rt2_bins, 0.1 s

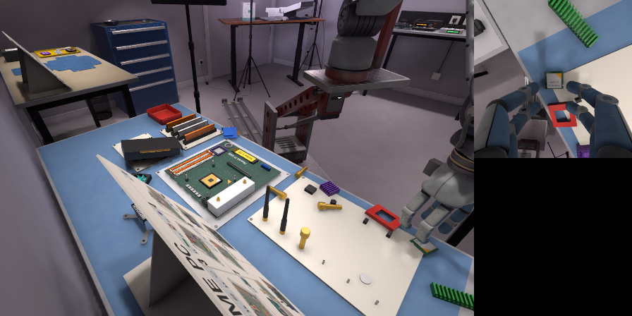R 840 -190 43, 0 0 -100, 13 -99 0, 42, tips 18 -29 147, 18 29 147, -18 29 146, -18 -29 146. Base. Camera 1050 -637 439, -79 18 -59, 23 97 -1

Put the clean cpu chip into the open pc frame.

0 128 127 123 128 128 128 171 128 128 128 128 128 128 128 128 128 128 128 128 128 128 128
